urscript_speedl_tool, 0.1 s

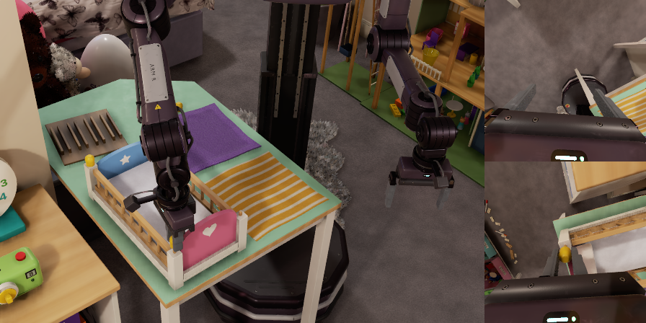R -107 1071 957, 0 100 0, -47 0 88, 22. L 438 1056 1079, -1 100 0, -100 -1 1, 110. Base. Camera 1964, 2 66 75, 100 -4 0

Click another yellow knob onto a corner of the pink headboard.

speedl(in_tool([0.001, 0.004, 0.022, 0.00, 0.00, 0.00]), a=5) # right
rq_move(255) # right
speedl(in_tool([0.000, 0.000, 0.000, 0.00, 0.00, 0.00]), a=5) # left
rq_move(0) # left
set_base([0.000, 0.000, 0.00])
